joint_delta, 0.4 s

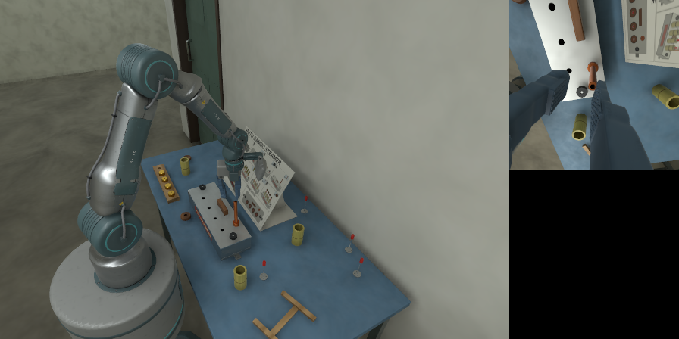R joints -18 22 122 0 35 135, 452 133 231, 1 0 -100, 89 -45 1, 32. Torso joints 271. Base. Camera 87 -681 1009, 39 70 -60, 88 -47 1

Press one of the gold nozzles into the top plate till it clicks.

R401498501501504555511 B500500500
